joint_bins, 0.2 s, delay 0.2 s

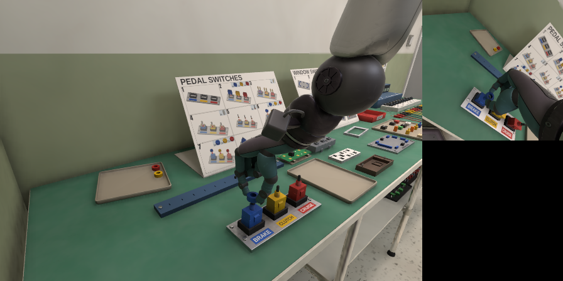R joints 48 38 18 136 -5 -28 -16, 391 -149 88, 0 0 -100, 96 -28 0, 9, tips 15 29 124, 16 62 126, 6 45 63, -10 43 56, -22 42 51. Torso joints 765. Base. Camera 265 191 330, 50 -78 -36, -84 -54 0

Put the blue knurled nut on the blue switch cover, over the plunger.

130 132 130 127 131 126 123 0 128 128 128 128 128 128 128 128 128 128 128 128 128 128 128 127 128 128 128
